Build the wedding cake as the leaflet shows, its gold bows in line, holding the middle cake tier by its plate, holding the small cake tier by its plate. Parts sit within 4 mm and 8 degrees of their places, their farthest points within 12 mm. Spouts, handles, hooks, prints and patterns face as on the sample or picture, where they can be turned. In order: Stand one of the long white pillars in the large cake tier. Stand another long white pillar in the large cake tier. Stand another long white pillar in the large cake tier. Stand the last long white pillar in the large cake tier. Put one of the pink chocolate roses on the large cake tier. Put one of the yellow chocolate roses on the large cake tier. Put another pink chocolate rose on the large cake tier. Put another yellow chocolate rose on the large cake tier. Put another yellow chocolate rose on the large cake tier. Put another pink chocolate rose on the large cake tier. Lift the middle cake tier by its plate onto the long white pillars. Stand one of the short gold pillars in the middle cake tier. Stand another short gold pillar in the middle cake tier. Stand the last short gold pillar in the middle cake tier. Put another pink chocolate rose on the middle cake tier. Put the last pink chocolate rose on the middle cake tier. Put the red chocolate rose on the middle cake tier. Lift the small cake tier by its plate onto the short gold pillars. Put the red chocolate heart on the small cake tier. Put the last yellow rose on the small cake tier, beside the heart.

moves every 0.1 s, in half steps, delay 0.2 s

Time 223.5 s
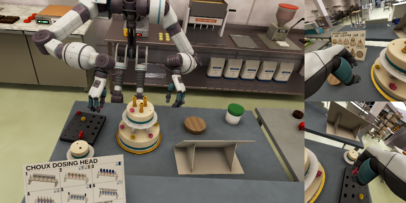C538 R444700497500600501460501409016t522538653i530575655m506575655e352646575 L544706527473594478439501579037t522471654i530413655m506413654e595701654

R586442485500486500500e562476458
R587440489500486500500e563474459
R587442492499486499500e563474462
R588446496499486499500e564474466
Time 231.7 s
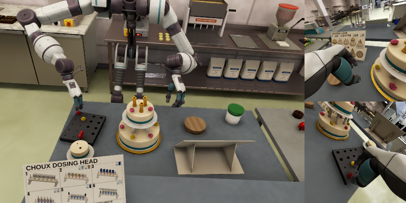C538 R400729534501600500549500413030t521532653i530583655m505584654e307636629 L544706527472593478439501580037t522471654i530413655m506413654e595701654

R497550500
R500542500
R500530500
R500516500
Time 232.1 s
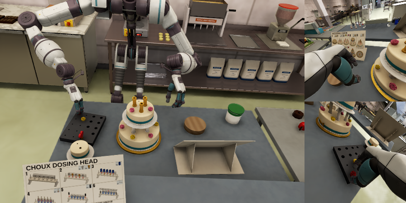C538 R400738534501600501549500413030t521532653i530583655m505584654e309640628 L544706527472593478439501580037t522471654i530413655m506413654e595701654

R500506500
hold
hold
Ri500498500m500498500
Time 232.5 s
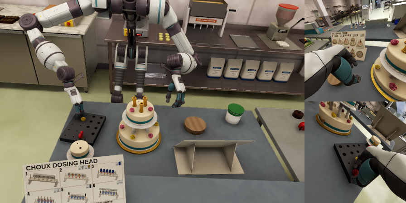C538 R400742534501600500549500413030t521532653i530583655m505584654e310642628 L544706527472593478439501580037t522471654i530413655m506413654e595701654

Rt500504500i500495500m500495500
Rm500495500
Ri500495500m500495500
Rt500503501i500495500m500495500
Ri500495500m500495500
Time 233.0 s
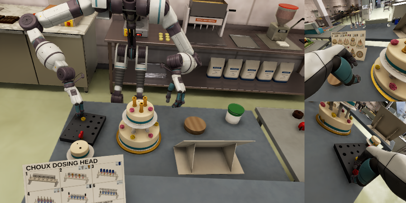C538 R400742534501600500549500413022t521536653i530578655m505579655e310642628 L544706527472593478439501580037t522471654i530413655m506413654e595701654

Rt500499500i500497500m500499500
Rt500504499i500498499m500499499
Rt501508497i500496498m501498498
Rt501511497i500494498m501497498
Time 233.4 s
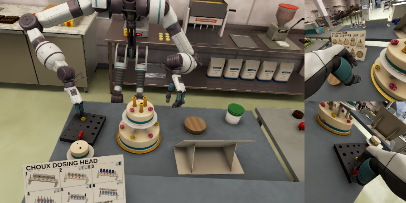C538 R400742534501600500549500413019t521535654i530575655m505576655e310642628 L544706527472593478439501580037t522471654i530413655m506413654e595701654

R499496501500498500500t500507498i500496499m500498499
R500476500t500505499
R503452500500496500500m500497499e490472501
R521432502500486500500e492462488
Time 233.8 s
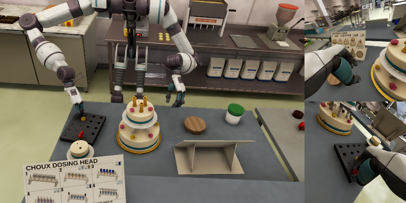C538 R400742534501600500550500413017t521538653i530574655m506576654e310642628 L544706527472593478439501580037t522471654i530413655m506413654e595701654

R545424505501474501500t501507498m500496499
R569426508501468501500
R582436510501466499500t501508498i500495498
R590448510501466499500t501509498i500494498
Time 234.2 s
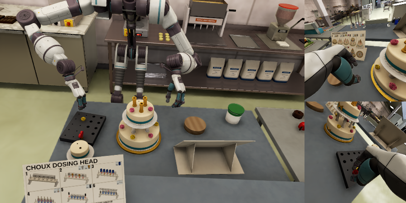C538 R406727534500600500560500420017t521537653i530574654m505576654e308635626 L544706527473593477439501580037t522471654i530413655m506413654e595701654

R592452509501466499500t501510498
R595456506501466499500t500508498i499496499
R593458502500466500500t501509498i499495499e538496428
R594458496500468500500t500506499i499496499m501497499e545496424
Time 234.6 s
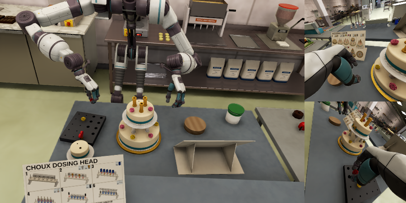C538 R425716537500600500578500438016t522538653i530574654m505576654e312634616 L544706527473594478439501579037t522471654i530413655m506413654e595701654

R593456489501468499500e551494422
R593458481501468499500e558494418
R590458475500466500500
R589458471500466500500t501508498
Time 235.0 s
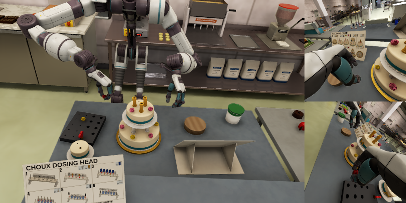C538 R445707535500600501591500459017t521537653i530574654m506576654e322634600 L544706527473594478439501579037t522471654i530413655m506413654e595701654

R587458468501468499500t501509498i500495499
R585458463501468499500t501510497i500494498m500496498
R586456460500468500500e582488426
R584458459500468500500e587488429
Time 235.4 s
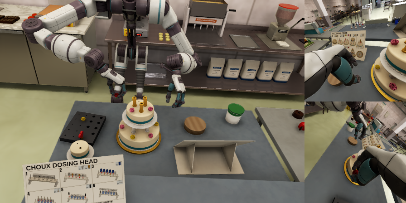C538 R465698529500600501598500482017t521538653i530574655m506576655e336633583 L544706527473594478439501579037t522471654i530413655m506413654e595701654

R583458457499468499500i500495498m500496499e591490434
R583460455499468499500e595492438
R579460453500470500500e599490443
R564466461500474500500e587490456
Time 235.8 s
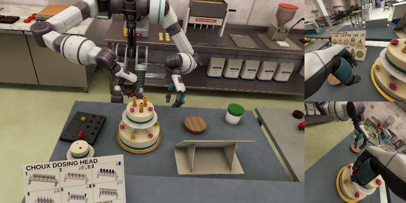C538 R483689520501600501600499507016t522538653i530574654m506576654e355631568 L544706527473594478439501579037t522471654i530413655m506413654e595701654

R547474471497480500500
R525486486497490500500
R507498496
Rt500508499i499496499
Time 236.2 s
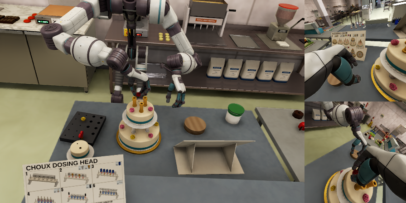C538 R496682512500600501597499524016t522538653i530574654m505576655e373629558 L544706527473594478439501579037t522471654i530413655m506413654e595701654

R499500501500500500500t500506499m501497499
R500500500i500497499
hold
R500502500
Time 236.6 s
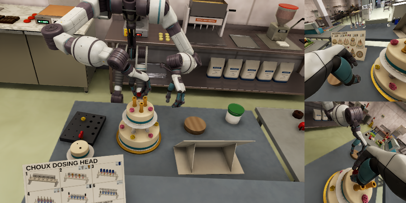C538 R496682512500600501597500525017t521537653i530574654m506576655e375629558 L544706527473593478439501580037t522471654i530413655m506413654e595701654

R501516501
R501530501
R500532500
R500522500
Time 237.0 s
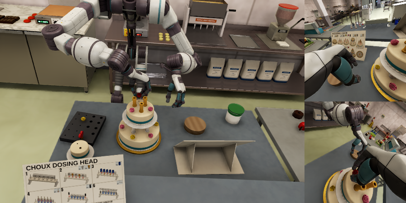C538 R496684512500600501597500525017t521537653i530574654m506576655e375629558 L544706527472593478439501580037t522471654i530413655m506413654e595701654

R500516500
R500512500
hold
R500506500t501508498i499496499m500496498
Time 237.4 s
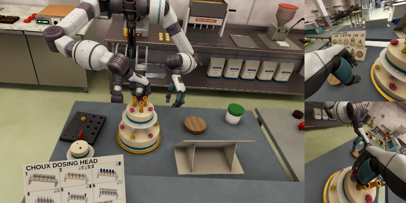C538 R496689512500600501597500524017t521538653i530574654m506576655e375632558 L544706527472593478439501580037t522471654i530413655m506413654e595701654

Rt501509498i499495499
Rt501510498
R500506500t501512497i500494498m500495498
R500510500t501516495i500491497m500494498
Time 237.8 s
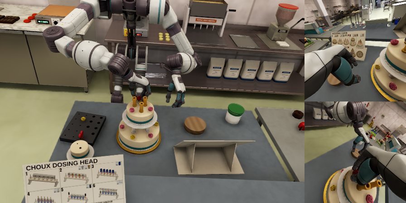C538 R496689512500600500597500524016t522538653i530573654m506575654e376633558 L544706527472593478439501580037t522471654i530413655m506413654e595701654

R500516500t501517495
R500520500i500490497m500493498
R500520500e501504499
R500520500e501502499
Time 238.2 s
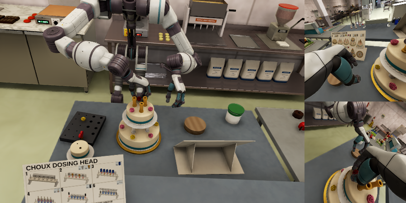C538 R496691512500600500597500524015t522539653i530573654m505575654e376633558 L544706527472593478439501580037t522471654i530413655m506413654e595701654

R501520499
R500520497
R499520499
hold
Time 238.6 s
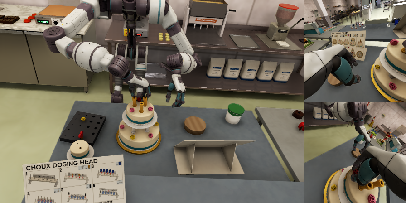C538 R496692512500600500597500524015t522539653i531572654m505575654e376633558 L544705527472593477439501580037t522471654i530413655m506413654e595701654

hold
R499514499t501512496i499492497m501495498 L499476496
R499510499t500504499i500497499m500498499 L496448496
R499508499t500499500i500501500m500501500 L488420489
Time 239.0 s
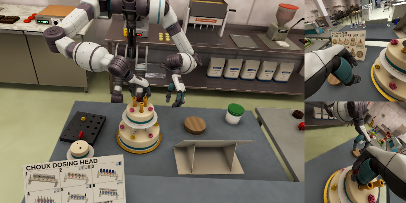C538 R496692512500600500597500524015t522539653i531572654m505575654e376633558 L544705527472593478439501580037t522471654i530413655m506413654e595701654

L477408483
R499506499t500499500i500501500m500501500 L462406473e487484396
R499500499i500502500m500501500 L449414465
R499478499t500497500i500504500m500503500 L438426459
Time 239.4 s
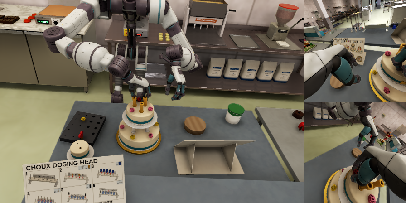C538 R496692512500600500597500525017t521537653i531573654m505576654e376633558 L541688525472593477439502579037t522471654i530413655m506413654e594700643

R497450497t500494500i500509500m500508500 L427438452
R485420492500502500500e486458496 L419450449
R467414490501506499500t500498500i499505500m501503500e472454501 L415462448
R440432479504518496500e447466516 L414472446
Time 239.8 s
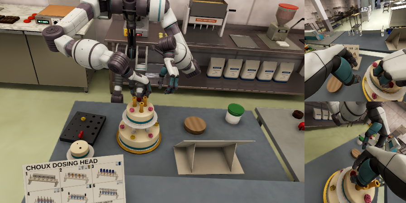C538 R496685511500600500597500524028t521533653i531580654m505582654e375631558 L527673515473594477439501580037t522471654i530413655m506413654e586697618

R418466469507530496500t500502500e430486530 L412480445
R406498464509536495500e423502540 L410486442
R404520465509538495500e424512544 L408492443
R407536466509538495500e430518545 L409498444
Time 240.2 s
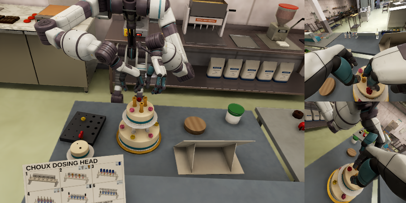C538 R482672506502600504600497509030t521533653i530583654m506583654e365624561 L508667504473594478440501580037t522471654i530413655m506413654e571694598

R411542464507536493500e437520544 L411502443
R414546462506536495500e447520543 L411506443
R416548455507538496500e454518539 L411512443
R419546452507538496500e463516534 L412518445
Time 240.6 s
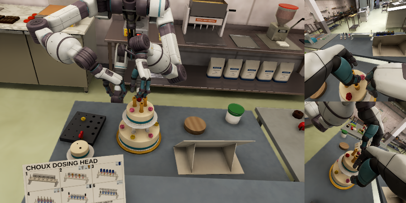C538 R462680499509599509598493481029t521533653i530583654m506583654e350627570 L489667491473594478440501580037t522471654i530413655m506413654e555691585

R423552451509536495500e470520530 L414532446e441486470
R425546444506536495500e476516524 L416536446e464472466
R428548441506538495500e485514519 L422546446e483462464
R429548440507538496500 L429560451e484470471
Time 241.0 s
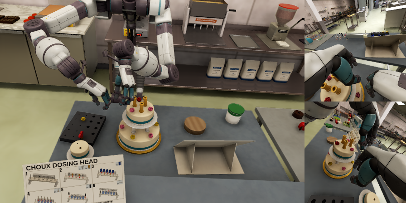C538 R445690489515598512589492454029t521533653i530583654m506583654e342631577 L469671479473594478440501580037t522471654i530413655m506413654e541687576

R431548438507536496500 L434568457499500501500e468488486
R432550437504536496500 L442582463e460508501
R435548434504538496500 L449588468e463516509
R437550433507538496500 L462600475e469522517
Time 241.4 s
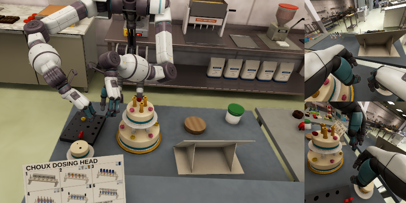C538 R430700475522597513572493431029t521533653i530583654m506583654e340634580 L454684469473594478440501580037t522471654i530413655m506413654e535681570

R438548432507538496500 L471604480e475524520
R440546430506538497500 L482606486499498501500e483526523
R441548429506536497500 L488606492e487528525
R444548429506536497500 L493594498e493526522
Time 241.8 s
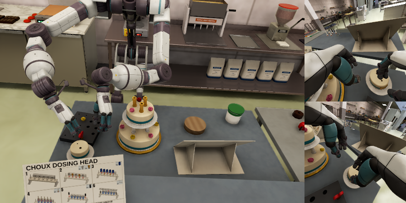C538 R416710461529595511550495414029t521533653i530583654m506583654e343638579 L445704464473594478439501580037t522471654i530413655m506413654e527684572

R444546429504536496500 L500570497
R454540440503526497500 L503540500
R467532454500512500500 L501514501
R484514474499504501500
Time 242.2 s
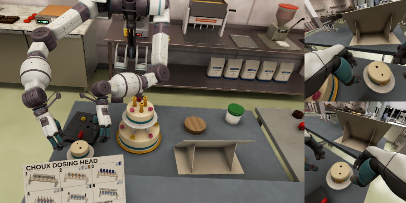C538 R404720446535593508526499404029t521533653i530583654m506583654e351642574 L444721463473594478439501579037t522471654i530413655m506413654e525689576

R498506491
hold
hold
R501526499t500495500i500504500m500504500 L499526499
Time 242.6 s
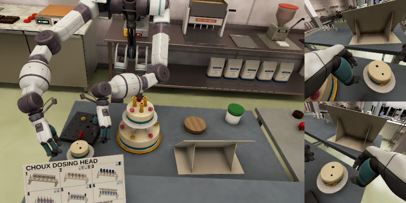C538 R400723441535593507523499403029t521533653i530583654m506583654e358645571 L444721463473594477439501579037t522471654i530413655m506413654e525689577

R504554499 L496554498
R508584503 L493584498
R506588500 L493588495e488514514
R504578502 L494576500e490508509
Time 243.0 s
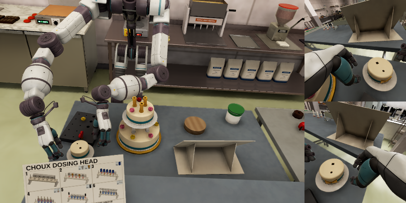C538 R401731442535594507523499403037t521529653i530587654m506587654e361648570 L443729463473594478439501579037t522471654i530413655m506413654e524690578

R507554502 L496554498
R515524505 L489526494
R524510511 L479510492
R524502511e478494506 L472500487
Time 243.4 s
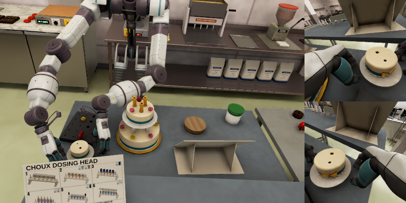C538 R402745442535594507523498403038t521529653i530587654m506587654e371656569 L442744462473594478439501579037t522471654i530413655m506413654e521692580

R521500511e480492505 L475500487
R514500506t500500501 L488500492
R510500502t501502500i500498500m500499500
Rt502508499i501494499m500497499
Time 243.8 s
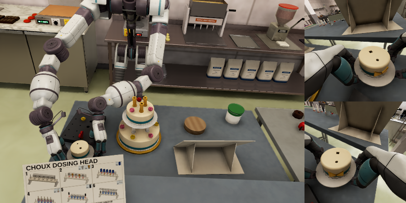C538 R406746444534594506523498403039t520528653i529589654m506587654e368656570 L437744459473594478439501579038t519471653i530413655m506413654e515691578

Rt502513498i501491499m500496499 Lt503500500
Rt502509499i501492499 Lt502497500m500502500
Rt502504499i500495499 L493496498i501502500m500501500
R507496502t502500500m500499500 L493494498t502496500
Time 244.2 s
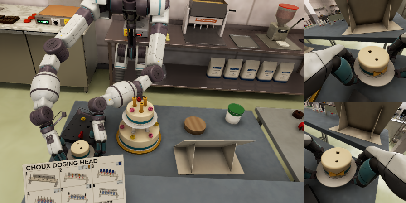C538 R407746444534594506523498403029t520535652i529586654m506584654e368656570 L437744459473594478439501579038t519471653i529412655m506413654e515690578

R508492503i500497500 L496490498
R508486503t502499501 L496484498
R507476502i501498500m500500501 L494472500
R507462502i501497500 L494458500
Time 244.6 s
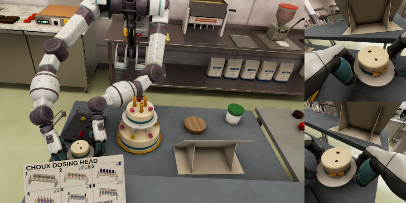C538 R407745444534594506523498403028t520536652i529585654m506583653e367655570 L437744459473594478439501579036t518469653i530411655m506414654e515690578

R507442502 L494440500
R507426502t502500500m500499500 L494426500e511484482
R507416502 L494414500e510478478
R507414502 L496410498e505478479
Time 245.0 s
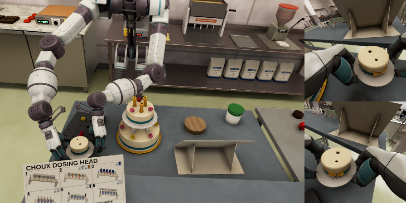C538 R407736444534594506522498403029t520534653i529585655m506583654e362651571 L437734459473594477439501579036t518469653i530411655m506414654e516690577

R507412502t502499501 L494410497e502478479
R507414505i501498500 L494412500e500476479
R507412502 L494412500e500474479
R508408500500498500500 L494408497
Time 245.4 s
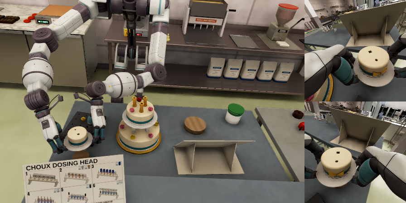C538 R407718444534594506522498403030t520533653i529585655m506582654e354642572 L437717459473594477439501579036t518469653i530411655m506414654e518686573

R508414503e480452499 L496412498
R507412502e482452498 L494410500
R507410502e485454498 L494410500
R507414502e487458501 L494410500
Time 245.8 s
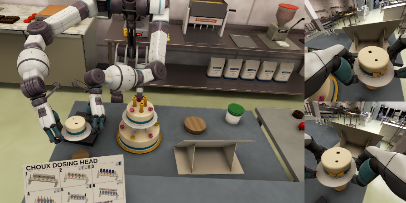C538 R407700444534594506522498403030t520533653i529585655m506582654e349632573 L437699459473594477439501579036t518469653i530411655m506414654e518681569

R508414503 L494412500
R508418503 L496416498
R508434503 L494434500
R508450500 L496450498e495474483
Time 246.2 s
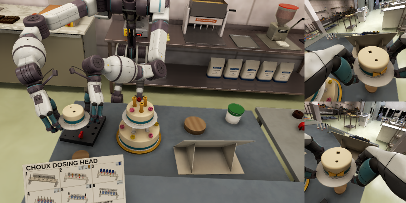C538 R407682444535594506522498403030t520533653i529585655m506582654e345623573 L437681459473594477439501579036t518469653i530411655m506414654e517674564

R508472500 L494474500
Rm500501500 L496488498
hold
L494494500
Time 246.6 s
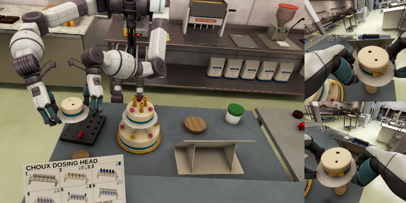C538 R407674444535594506522498403030t520533653i529585655m506582654e344619573 L437673459473594477439501579036t518469653i530411655m506414654e517670561

R510496505 L497494503
R522496515500500500500 L511494509500504500500
R537498526500504500500 L528496516500508500500
R556498538499506501500e481480512 L547498525500510500500
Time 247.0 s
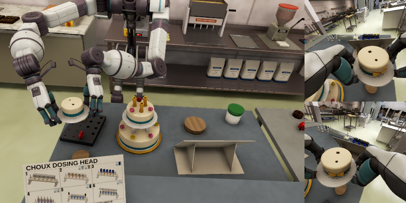C538 R407674444535594507522499402031t520533653i529585655m506583654e344619573 L438673460473594478439501579036t518469653i530411655m506414654e517670561

R571498549499508501500 L562498533500512500500e574522517
R578496554500510500500 L572498538500514500500e593514516
R581498556500512500500 L573498539500514500500e594512520
R579498558500512500500 L572502540500514500500e585518526
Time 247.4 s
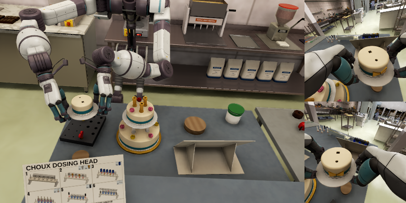C538 R418674452535594504516498401031t520533653i529585655m506583654e340616576 L449673465472594479445502583036t518469653i530411655m506414654e528674564

R578500556500510500500 L570500539501514501500e579518531
R578500556500510500500 L570500539503514500500e578514532
R579496555500510500500 L570498539501514499500e576510534
R581500556500510500500 L572502540501514499500e577510538
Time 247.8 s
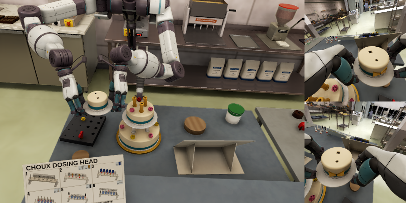C538 R433675463535594501506498400031t520533653i529585655m506583654e338612577 L465673474469593482453502588036t518469653i530411655m506414654e547678570

R579498555500510500500 L570500539500514500500e576508539
R579496555500510500500 L569498537500514500500e577504541
R579498555501512501500 L570500539501514499500
R579498555501512501500 L570498539501514501500
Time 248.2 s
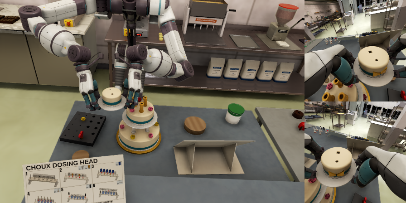C538 R448675474535594498497498400031t520533653i529585655m506583654e340612576 L481674482468594484461502592036t518469653i530411655m506414654e564680578

R579498555500510500500 L569500540501514501500
R579500555500510500500 L569500540500514500500
R579502555500510500500e545508470 L567502539501514499500
R578504554500510500500e553508466 L566506537501514499500
